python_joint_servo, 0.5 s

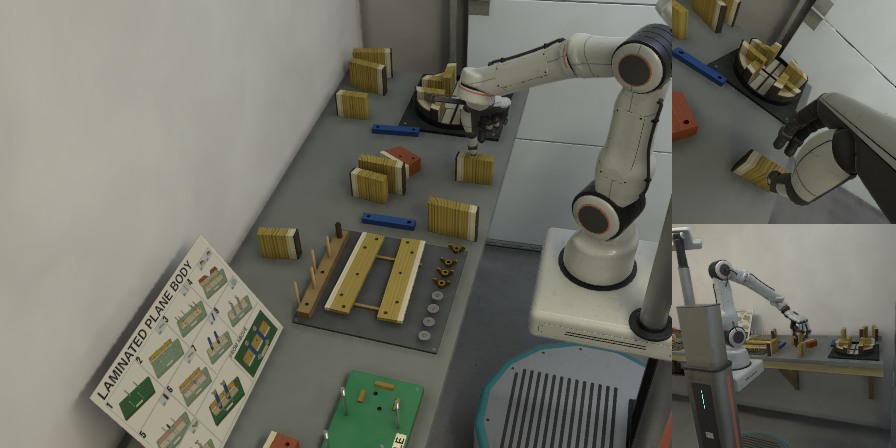R joints 26 -10 132 -62 56 78, 412 -301 988, 0 0 -100, 2 -100 0, 35, tips 21 39 176, 34 95 178, 9 95 178, -14 57 94, -31 55 85. Torso joints 497. Base. Camera 147 1249 2164, 30 -67 -68, -94 -32 -9
arm.servo_j([0.450, -0.172, 2.312, -1.077, 0.981, 1.356])
arm.gripper.move(0.035)
arm.move_thumb(0.021, 0.039, 0.176)
arm.move_index(0.034, 0.095, 0.178)
arm.move_middle(0.009, 0.095, 0.178)
arm.move_ring(-0.014, 0.057, 0.094)
arm.move_little(-0.031, 0.055, 0.085)
torso.move(0.497)
base.move(0.000, 0.000, 0.000)

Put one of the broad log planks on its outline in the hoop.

arm.servo_j([0.455, -0.123, 2.345, -1.110, 0.911, 1.454])
arm.move_thumb(0.021, 0.038, 0.176)
arm.move_middle(0.009, 0.094, 0.178)
arm.move_little(-0.030, 0.055, 0.085)
